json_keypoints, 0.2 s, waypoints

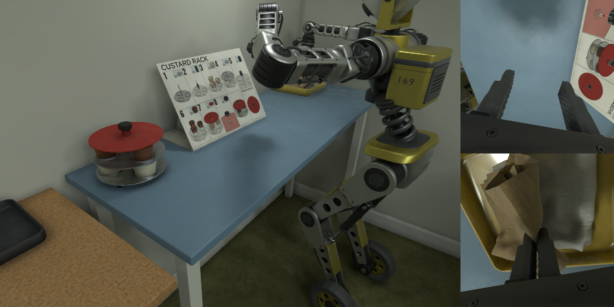R 580 -305 100, -3 17 -98, 14 -97 -17, 5. L 287 301 201, 5 -13 -99, 100 -8 6, 55. Base. Camera -398 1077 463, 66 -59 -46, -66 -75 0
{"right": {"points": [583.0, -326.0, 218.0, 577.9, -293.4, 102.0, 581.4, -317.3, 97.7]}, "left": {"points": [281.4, 317.2, 319.7, 324.1, 298.6, 202.9, 249.8, 304.3, 198.7]}, "base": [0.0, 0.0, 0.000]}

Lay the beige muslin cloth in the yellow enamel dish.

{"right": {"points": [586.6, -337.4, 207.6, 580.5, -301.7, 92.4, 584.3, -327.5, 87.2]}, "left": {"points": [281.6, 317.4, 319.6, 324.2, 298.7, 202.8, 249.9, 304.5, 198.6]}, "base": [-0.2, 0.0, 0.000]}
